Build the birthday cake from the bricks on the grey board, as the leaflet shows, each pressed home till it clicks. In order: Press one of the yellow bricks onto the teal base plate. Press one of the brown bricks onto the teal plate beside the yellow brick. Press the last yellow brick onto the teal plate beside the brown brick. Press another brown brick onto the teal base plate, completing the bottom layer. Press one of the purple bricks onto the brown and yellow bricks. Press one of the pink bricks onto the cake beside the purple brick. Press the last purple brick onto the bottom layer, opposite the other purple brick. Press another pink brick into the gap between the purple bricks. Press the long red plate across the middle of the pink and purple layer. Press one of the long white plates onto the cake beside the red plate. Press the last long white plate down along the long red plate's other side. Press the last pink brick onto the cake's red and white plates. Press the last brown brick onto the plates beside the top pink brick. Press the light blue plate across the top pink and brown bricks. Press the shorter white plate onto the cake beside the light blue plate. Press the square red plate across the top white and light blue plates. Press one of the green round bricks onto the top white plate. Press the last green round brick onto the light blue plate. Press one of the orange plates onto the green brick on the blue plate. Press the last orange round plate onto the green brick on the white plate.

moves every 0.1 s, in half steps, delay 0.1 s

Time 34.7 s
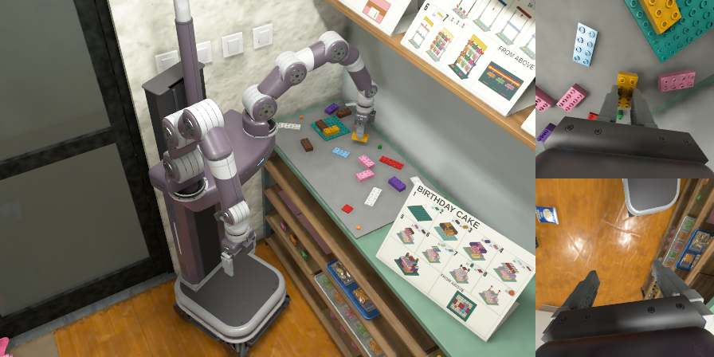C544 R473816486499600501562500578094e456695507 L591835657500600500534500594025e552722641

L436484582500444500500
L434492581501442503500
L436496582502442501500
L441500575502448501500
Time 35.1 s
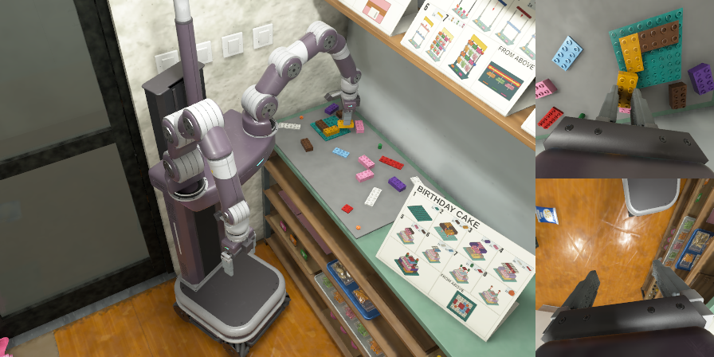C544 R473816486499600501562500578094e456695507 L578832675500600499493501600025e544718651

L447504567500454500500
L460506551502466501500
L473506534502476501500
L485506515
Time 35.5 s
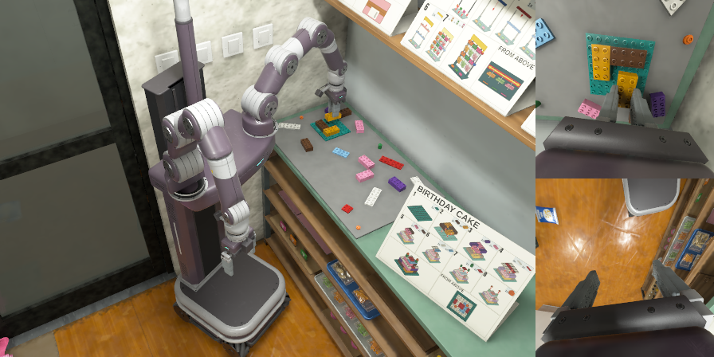C544 R473816486499600501562500578094e456695507 L568833689500600500460501592025e537719660

L494506504
hold
hold
hold
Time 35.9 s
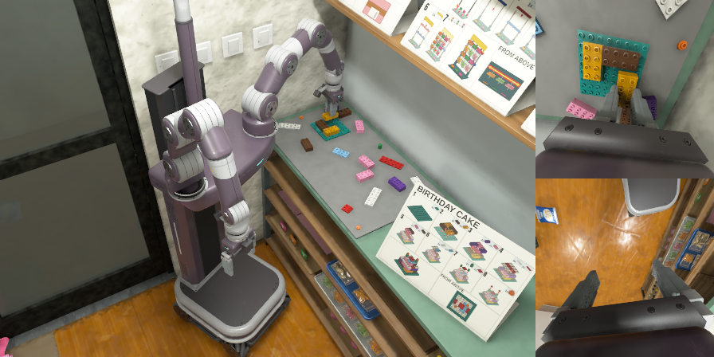C544 R473816486499600501562500578094e456695507 L566834691500600500456500590025e537721661

L500504500
L502510501
L502516501
L499520497
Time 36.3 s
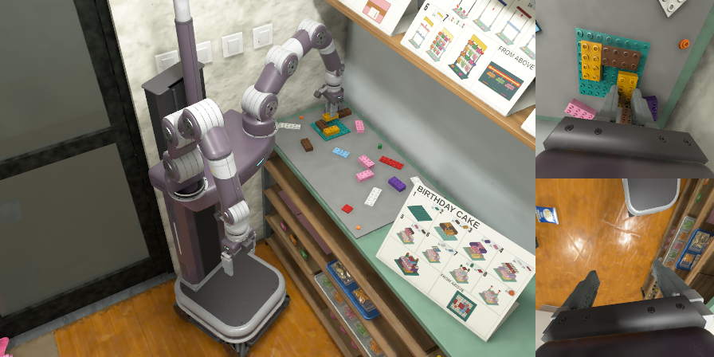C544 R473816486499600501562500578094e456695507 L566837691500600500456500590025e537723662

L495518496
L493512497
L494508498
L496504498
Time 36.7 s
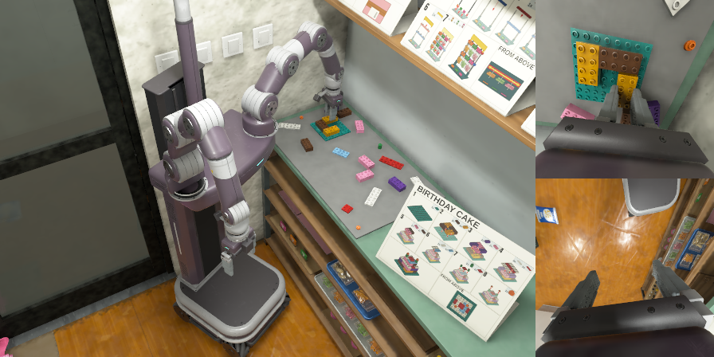C544 R473816486499600501562500578094e456695507 L566840691500600500456500590025e538724663

L498502499
hold
hold
L498508499
L498516499
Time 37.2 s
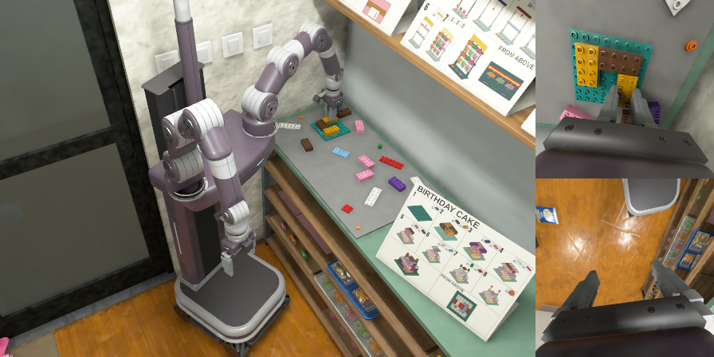C544 R473816486499600501562500578094e456695507 L565841691500600500456500590025e538725663

L498522499
L498528499
hold
L498524499
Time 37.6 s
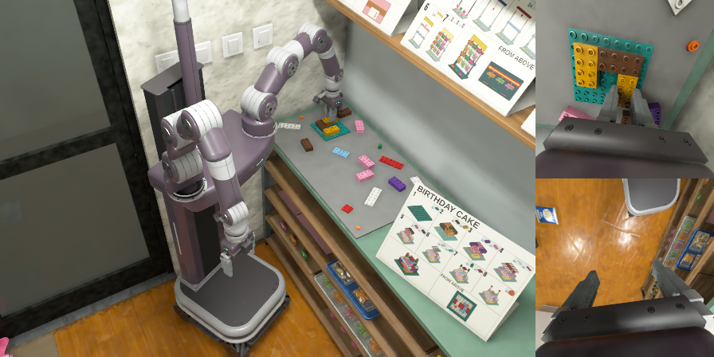C544 R473817485499600501562500578094e456695507 L565841691500600500456500590025e539726664

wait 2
L498510499
L498500499500500500510
L499498497500500500509
hold
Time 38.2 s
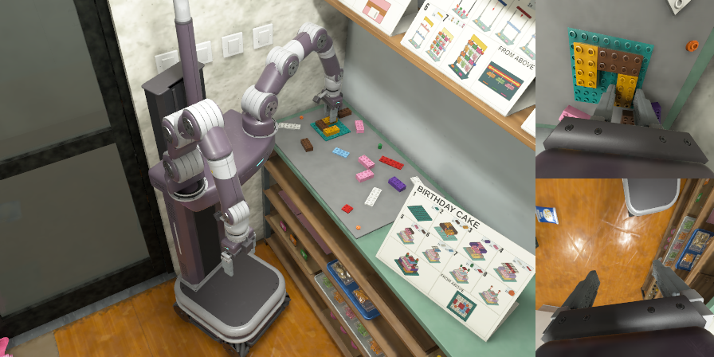C544 R473816486499600501562500578094e456695507 L566842691500600500456500590034e538726663

hold
L498496499500500500500
hold
hold
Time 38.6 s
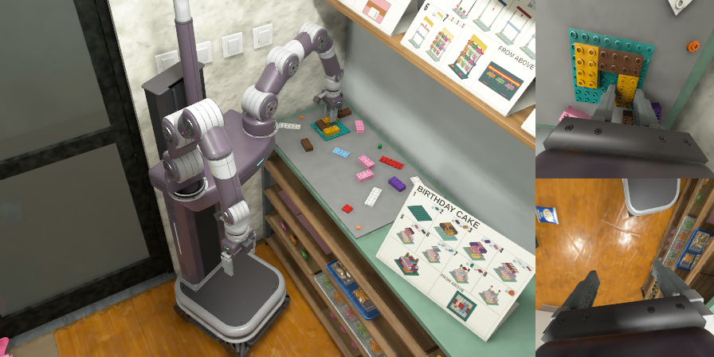C544 R473816486499600501562500578094e456695507 L566841691500600500456500590034e538726663

L498480499
L500464500
L511464511500496500500
L527478524500494500497
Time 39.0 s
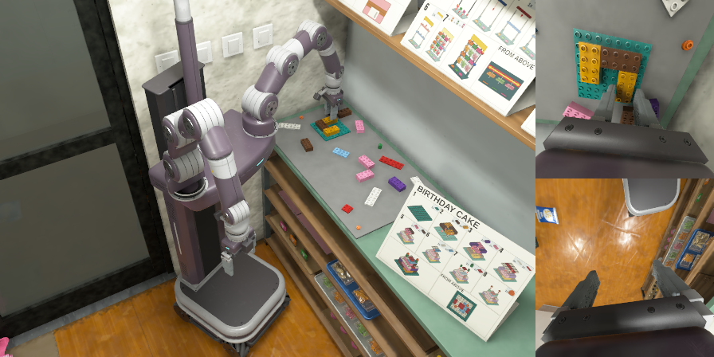C544 R473816486499600501562500578094e456695507 L566837691500600500455500590034e537723662

L543494537500490500500
L556504549500486500500
L560508553500486500500
L559508552501486498500
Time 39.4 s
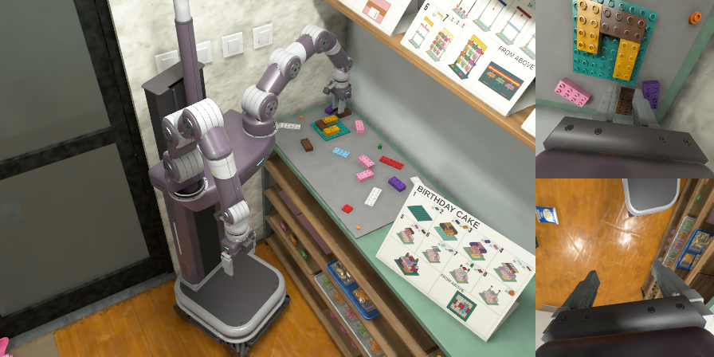C544 R473816486499600501562500578094e456695507 L576836700499600499448500585031e540728664

L545506538501490498500
L527506524501494498500
L511506511
L503506503
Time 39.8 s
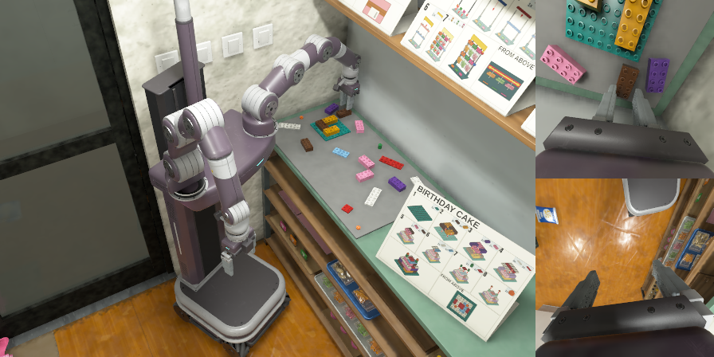C544 R473816486499600501562500578094e456695507 L585838707499600499443500582031e544740668

L500502500
hold
hold
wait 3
L501502498500508500500
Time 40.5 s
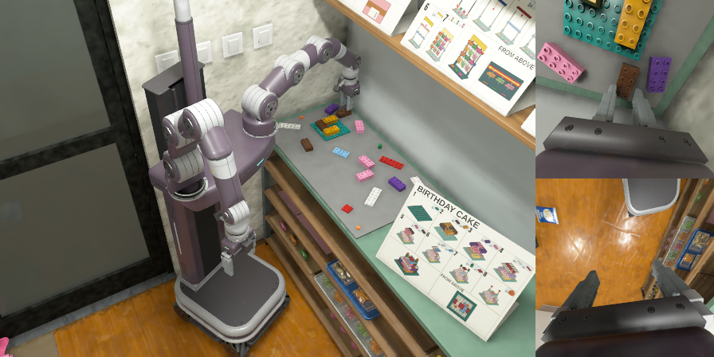C544 R473816486499600501562500578094e456695507 L585839708500600500443500582031e545741668

L503506499502516501500
L504508500502518501500
L504508500500516500500
L503508499500510500500
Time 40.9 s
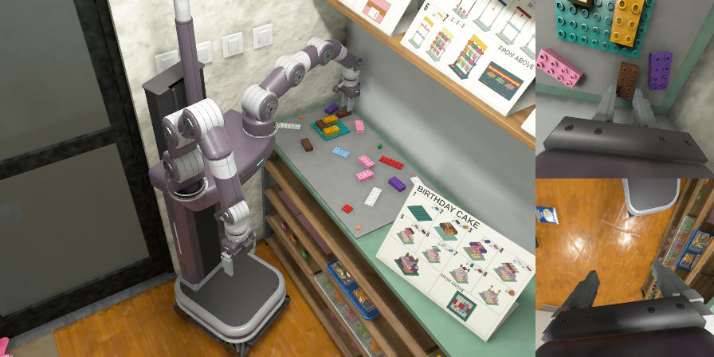C544 R473816486499600501562500578094e456695507 L586840708500600500452500588031e545743668

L501508498501504498500
L498506499
L498502499500500500496
L498502499
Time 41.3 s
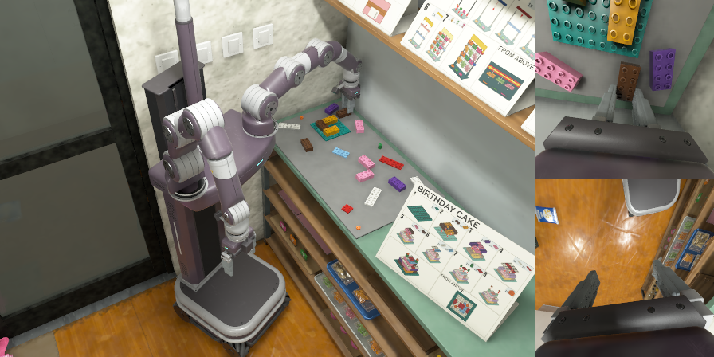C544 R473816486499600501562500578094e456695507 L587843707500600500455500589029e546745668

L498502499
hold
hold
L498498499500500500487
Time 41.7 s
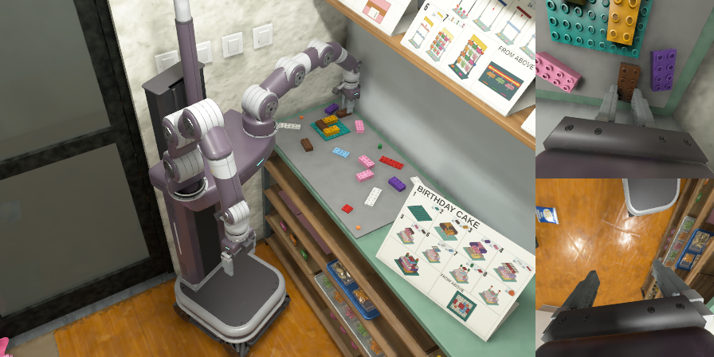C544 R473816486499600501562500578094e456695507 L587843708500600500455500589027e546746668

hold
hold
hold
L498480499501500498490
L497462497501498498500
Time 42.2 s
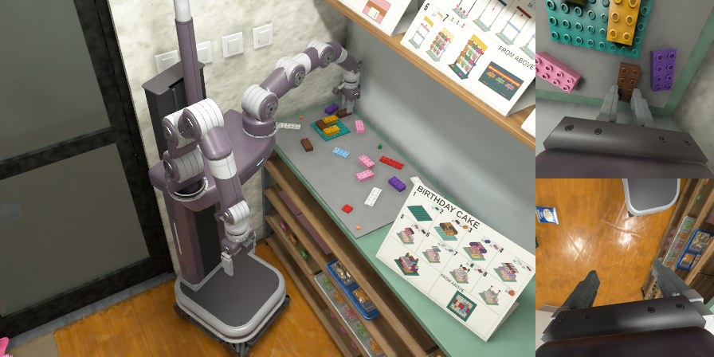C544 R473816486499600501562500578094e456695507 L587843708500600500455500589025e546746668

L493454491500486500500
L490458483499470502500
L486466477498456499500
L482474471498444499500
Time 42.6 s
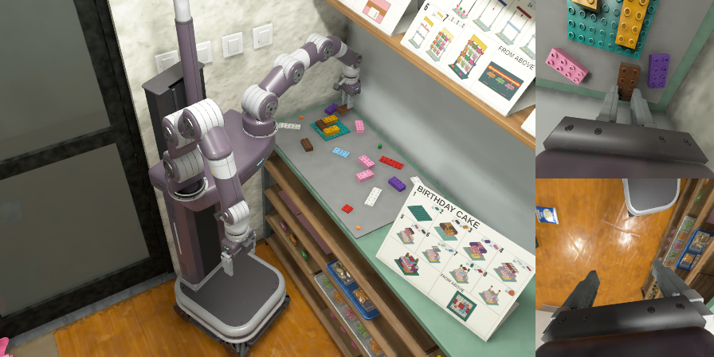C544 R473816486499600501562500578094e456695507 L586835706500600501445500583025e545737666

L481484468500438500500
L479494467500438500500
L479498467498440499500
L481498468498440499500
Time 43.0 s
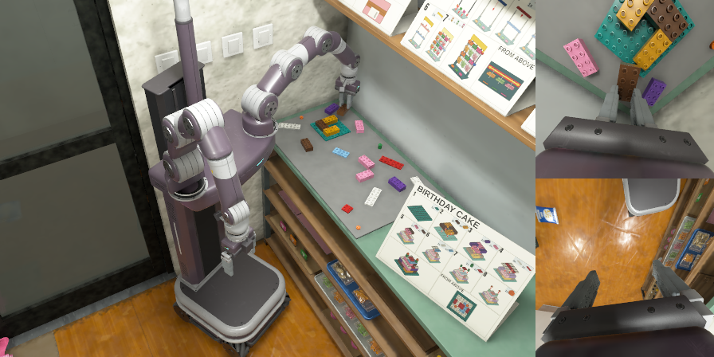C544 R473816486499600501562500578094e456695507 L582832699500600501414500552025e543729663

L481500468498438499500
L481502468498438499500
L481502468500438500500
L481500468500440500500
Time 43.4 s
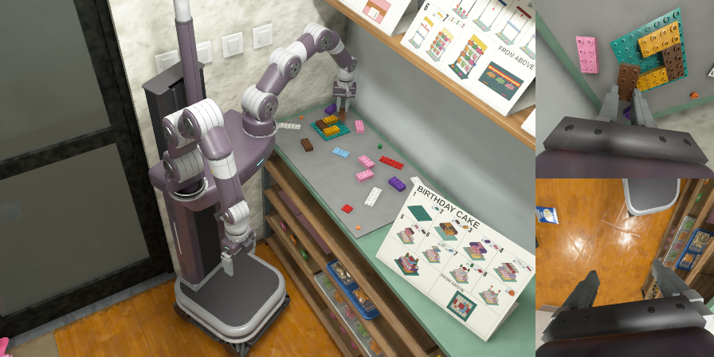C544 R473816486499600501562500578094e456695507 L578832693501600500400501508025e542725660

L482502471498444499500
L483502473498450499500
L487502479500462500500
L490502487500474500500
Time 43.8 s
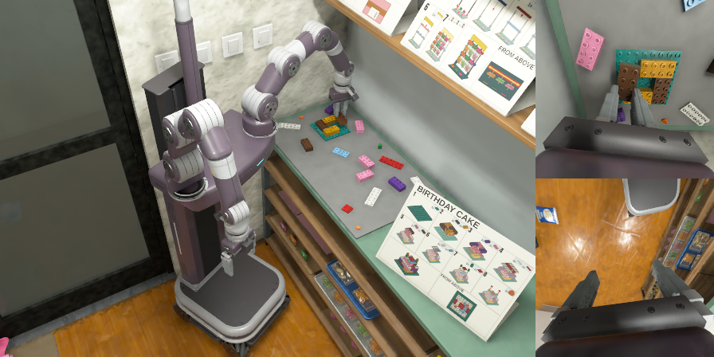C544 R473816486499600501562500578094e456695507 L574833687500600500406501466025e541721658

L494502493
L497504497
L498502499500500500500
hold
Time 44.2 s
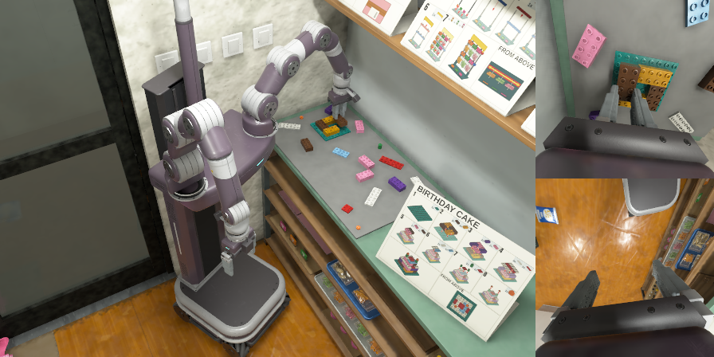C544 R473816486499600501562500578094e456695507 L573834685500600500410500455025e541721657

hold
hold
L498502499
L497510501500498500500
L497516501
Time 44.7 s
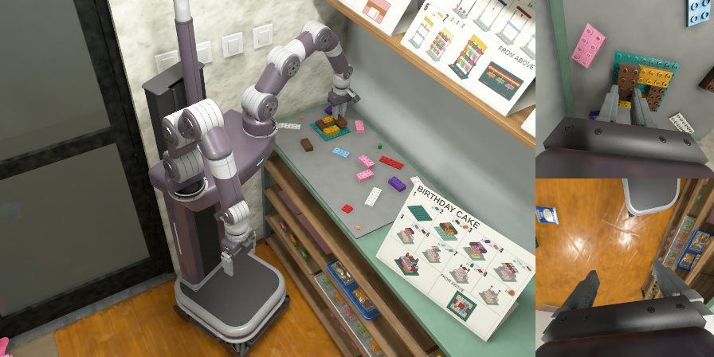C544 R473816486499600501562500578094e456695507 L573835685500600500411500455025e541722657

L498520499
L494518500
L491512501
L493508501
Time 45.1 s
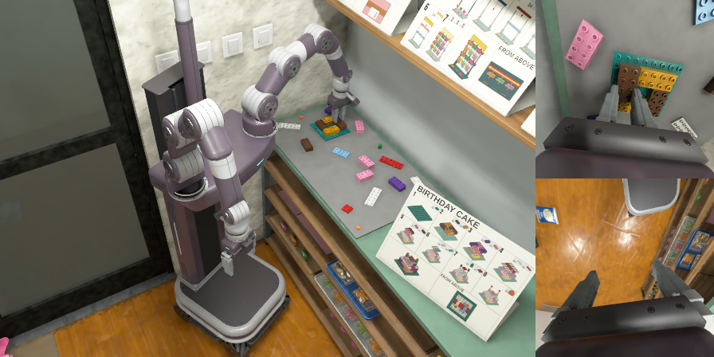C544 R473816486499600501562500578094e456695507 L573839685500600500411500454025e542725658

L497504501
L498502499
L498500499
hold
hold
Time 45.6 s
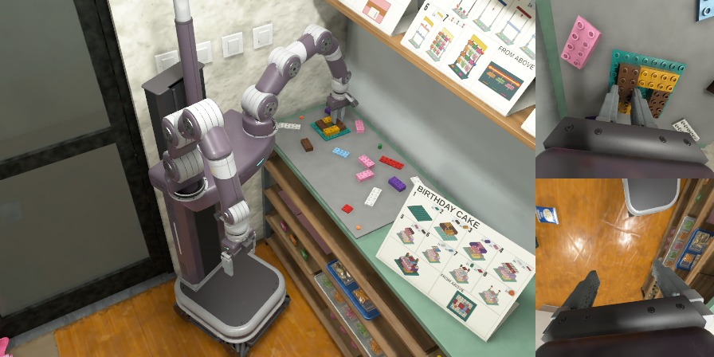C544 R473816486499600501562500578094e456695507 L572841685500600500411500455025e542726659

L496500498
L494500498500500500500
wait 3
L496504498
L498510499
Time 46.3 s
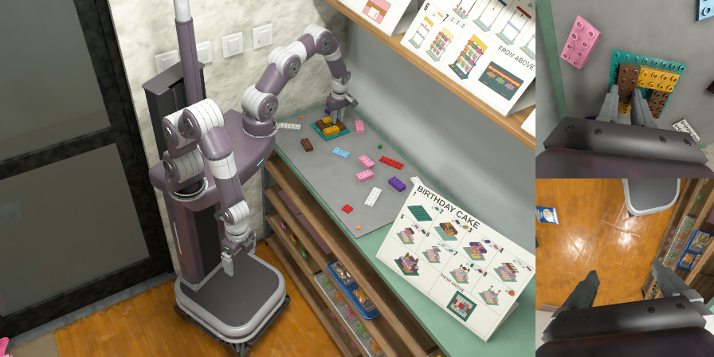C544 R473816486499600501562500578094e456695507 L572841685501600500411501455025e542725659

L498518499
L496526498
L496532498
hold
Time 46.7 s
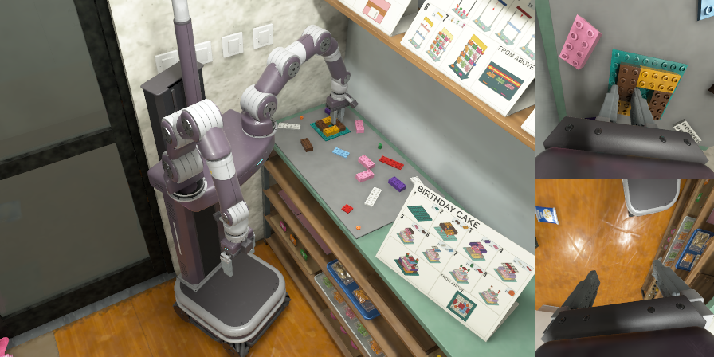C544 R473816485499600501562500578094e456695507 L572841685501600500411501455025e542727660

L496528498
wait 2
L497530497
L497532497501500503500
hold
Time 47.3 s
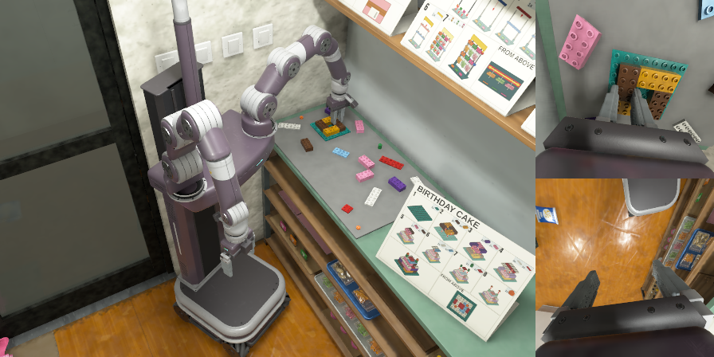C544 R473817485499600501562500578094e456695507 L572841685501600501411501455025e542727660

hold
hold
L498516499
L498502499499500502510
L498498499499500502509
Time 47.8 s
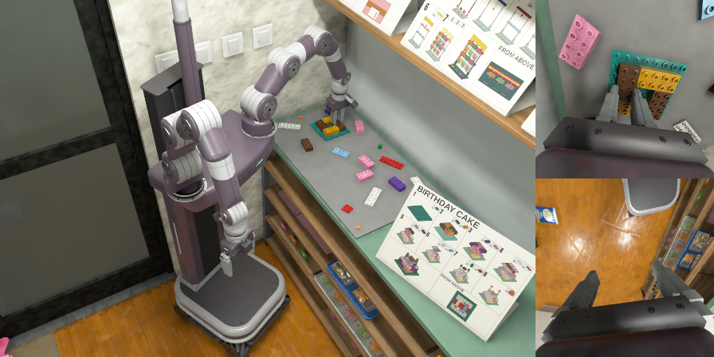C544 R473817486499600501562500578094e456695507 L572841685500600501411501455027e542727659

hold
hold
hold
hold
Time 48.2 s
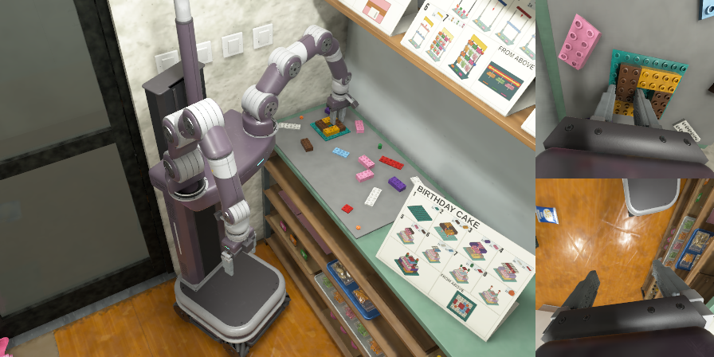C544 R473816486499600501562500578094e456695508 L572842685499600500411500455034e542726659

L498498499
hold
hold
L498480499
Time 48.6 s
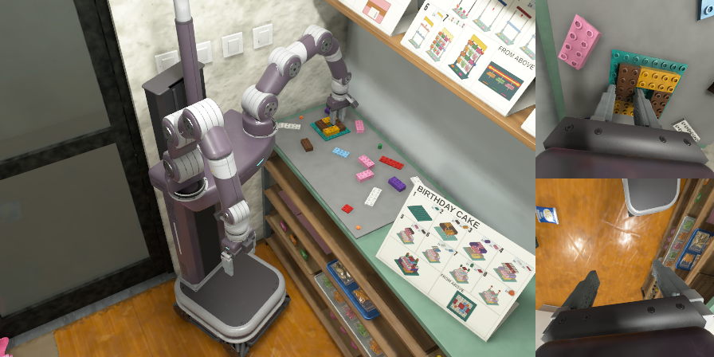C544 R473816486499600501562500578094e456695507 L572841685499600501411500455034e542726659

L497464501
L496466520500494500500
L494478541500486500530
L494494567500478500500
